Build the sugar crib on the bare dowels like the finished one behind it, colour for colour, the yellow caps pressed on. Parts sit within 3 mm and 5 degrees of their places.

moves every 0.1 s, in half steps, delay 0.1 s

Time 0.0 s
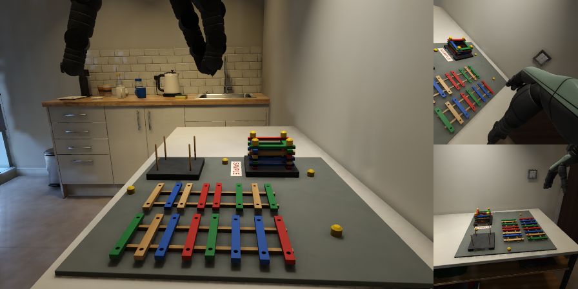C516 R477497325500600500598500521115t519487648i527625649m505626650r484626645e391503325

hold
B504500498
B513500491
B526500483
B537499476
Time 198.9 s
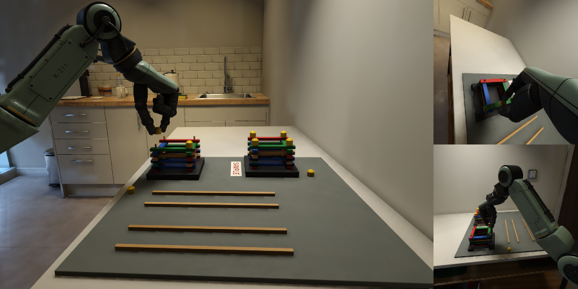C516 R459534420500600500575500566003t519541649i522572649m508554576r486552568e386531357

R497512501
R500506500
hold
hold
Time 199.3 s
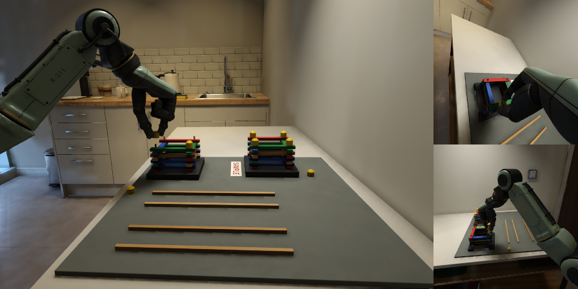C516 R458537420500600500575500566003t520541649i522572649m508554576r486552568e384531356

hold
R497508505
R493516510
R493518507
R496516502
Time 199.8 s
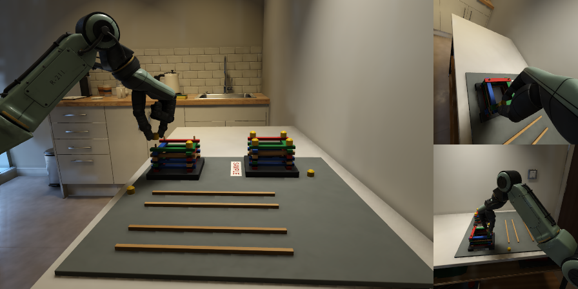C516 R457538421500600500575500566003t520541649i522572649m508554576r486552568e383532355

R500514500
R500512500
R500508500
hold
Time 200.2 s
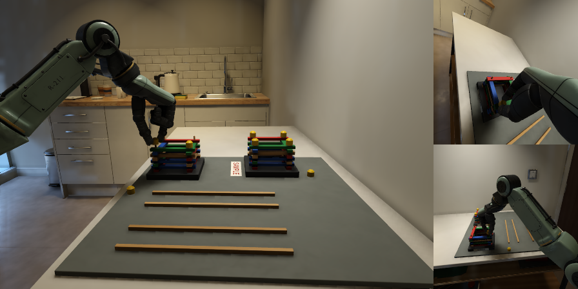C516 R457541421500600500575501566003t520541649i522572649m508554576r486552568e381532354

hold
hold
R500502500
R500506500
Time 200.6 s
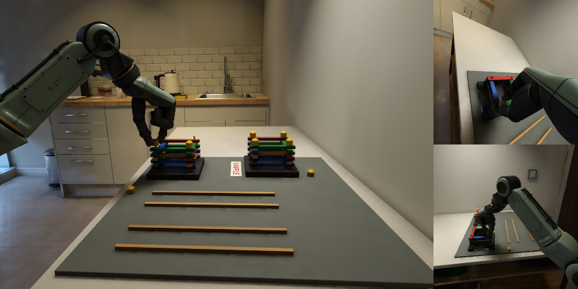C516 R457542422500600500575500566003t520541649i522572650m508554576r486552568e381532354

R500510500
R500510500
R500510500
R500514500
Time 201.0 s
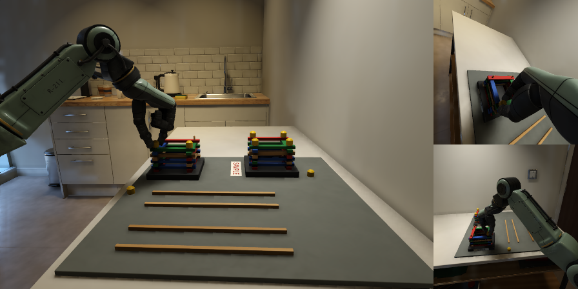C516 R457543422500600500575500566003t520541649i522571649m508554576r486552568e380532353

R500518500500500500500
R500522500
hold
R498514499
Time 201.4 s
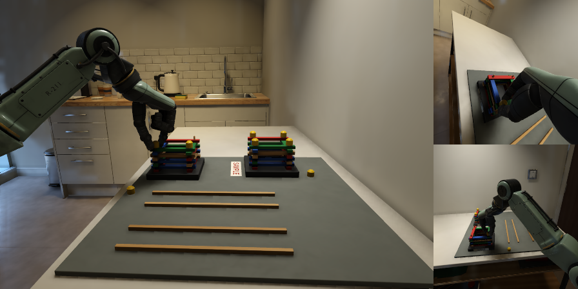C516 R457545422501600501575499566003t520540649i522570649m508554576r486552568e379533353

R500502500499500502500
hold
hold
R500502500
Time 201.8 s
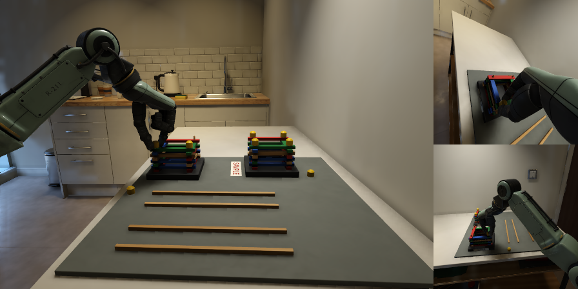C516 R457545422501600501575499566003t520540649i522570649m508554576r486552568e379533353

hold
hold
R498502499t501509497i501493498
Rt500501500i500500501
Rt500499500i500501500
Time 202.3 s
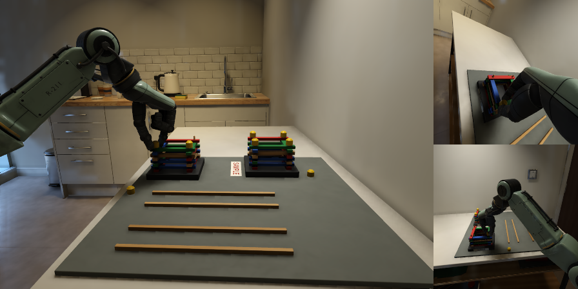C516 R457545422500600501575499566003t520540649i522571649m508554576r486552568e379533353

Rt500499500
Rt500499500i500500499
Rt500499500
Rt500497500i499502500
Ri499502500
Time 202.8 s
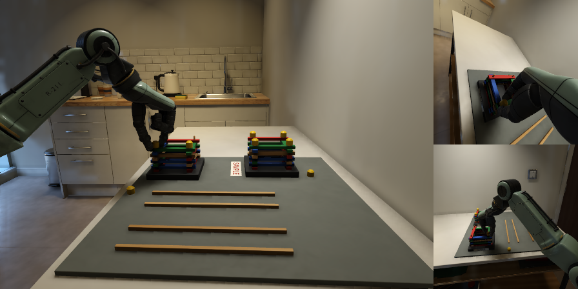C516 R457545422500600500575500566006t520538649i522573649m508554576r486552568e379533353

Ri500502500
Rt500498500m500499503r500498503
R500492500i500502501m500497505r501497507
R500480500m500499509r501497508
R496472488500508500500r500499507
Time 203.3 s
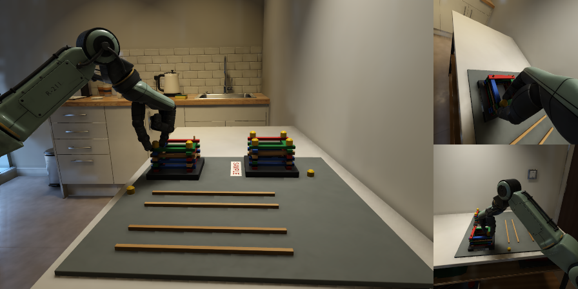C516 R457545421500600500575500566010t520535649i522576649m508553578r486551569e380533353

R487466469500520500500i499500500m500500505r500500505
R479474449499536502500m500499504r500500503
R474488436499550502500m500500503
R472508432498558499500r500500501
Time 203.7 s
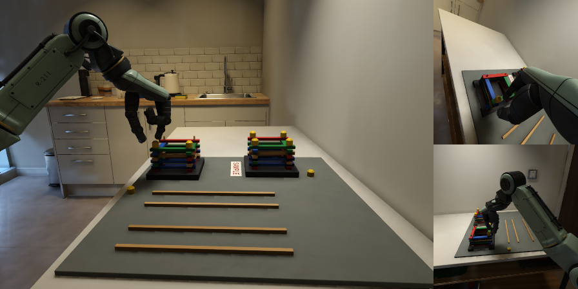C516 R454538415500600501585500553011t520534649i521577650m508551587r487549579e378533352

R474526436498560499500m500501502
R478540444499558502500
R481554453499556502500
R486558464497546501500
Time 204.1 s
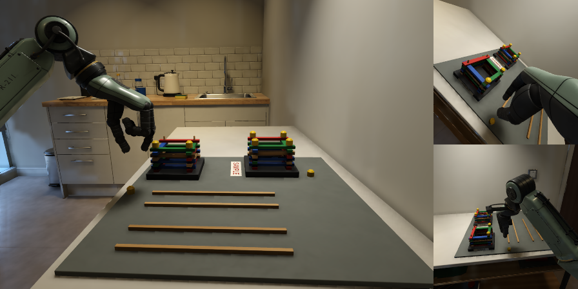C516 R448542401500600501599500512011t520534649i521577650m508552589r487549579e368535344

R490554476497528501500
R495540487498514499500
R499526494
R498516499
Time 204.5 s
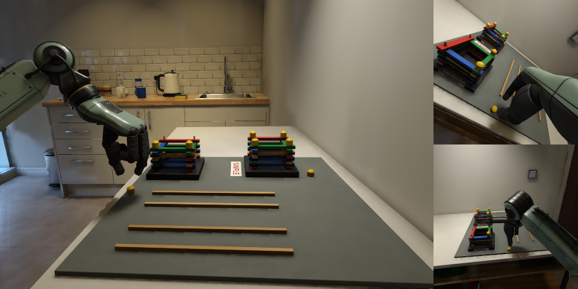C516 R446553396500600500599500488011t520534649i521577650m508552590r487549579e362535339

R500506500
hold
hold
hold
R498510503
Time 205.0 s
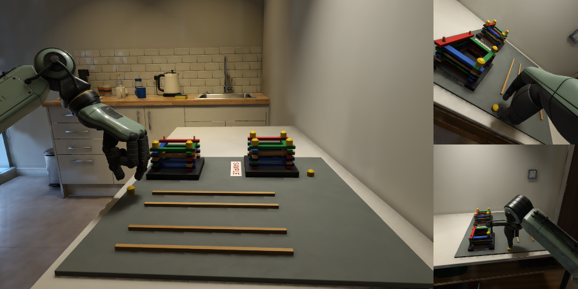C516 R446556395500600500599500487011t520534649i521577650m508552590r487549579e362535338

R497522505
R497532505
R498538503
R499530502
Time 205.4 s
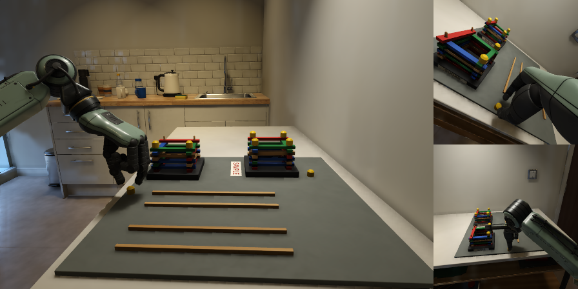C516 R446559396500600500599500487011t520534649i521577650m508552590r487549579e361535337

R499518502
R500508500
R500502500
Ri500501500
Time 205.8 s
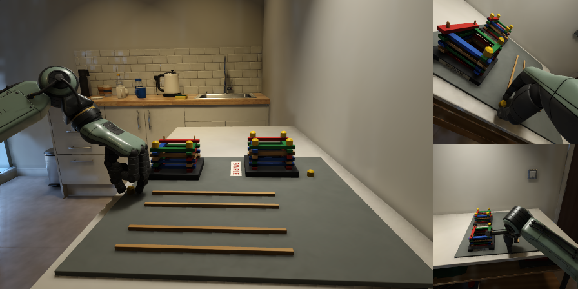C516 R445564396500600500599500487011t520534649i521577650m508552590r487549579e359535336

hold
Rt500503500i500499500
Rt500506499i501496500
hold
Rt500505500i501495500
R499502502i501494500
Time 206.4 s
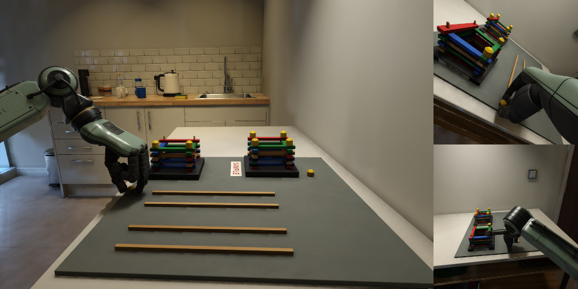C516 R445564396501600500599499487006t520539648i521576650m508552590r487549579e359535336

Rt500498501
Rt500503499i501494498
R499504502t501510497i502488496m500500497r500500497
Rt501518494i502484494m500499496
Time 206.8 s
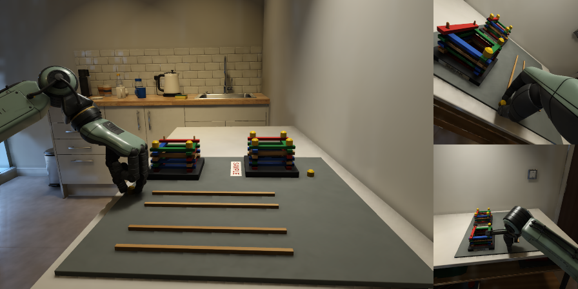C516 R445564397501600500599499487005t520539649i521574651m508552590r487549579e359535336

Rt502518494i503483494r500500496
Ri503482494m500500496r500500497
Rm500500496r500500497
R500500500m500500496r500500497
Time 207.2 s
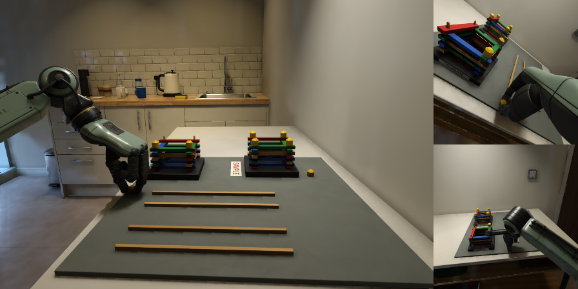C516 R445564397501600500599499487001t519542648i521573650m508552586r487549576e359535336

R500488500m500500496r500501497
R502468501
R503438507500490500500m500500496r500501497
R504414512500480500500
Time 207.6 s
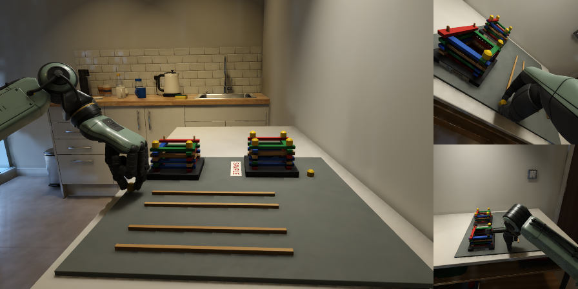C516 R445562397500600500599500487001t519542648i522573650m508552581r487549572e360535337

R506404519499472502500m500501497r500501497
R510408528499464502500
R514424543500460500500
R518442559500458500500
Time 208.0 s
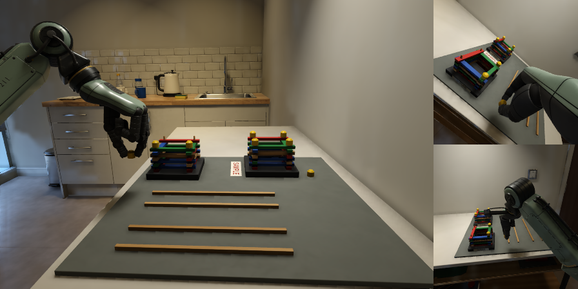C516 R446544400500600500600500504002t519542648i522573650m508553577r486551569e368535345

R523466576502456501500
R527486591502454501500
R530496598500454500500
R531500596502458501500
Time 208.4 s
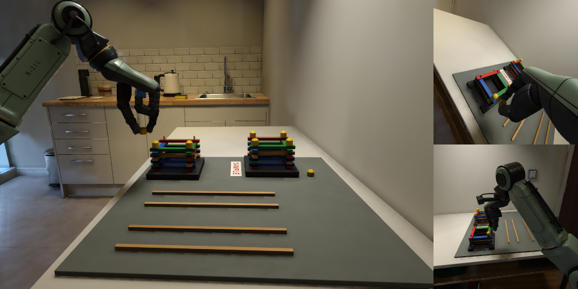C516 R451533415500600500593500537002t519542648i522573650m508553576r486551568e380532356

R526502589502466501500
R521502575503476499500
R516510557503486499500
R510518541
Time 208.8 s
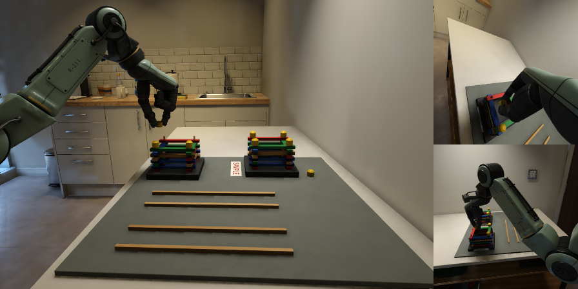C516 R458533437500600499577501564002t520542648i522573650m508553576r486551568e389528366

R506518523
R503516507
R500510500
hold
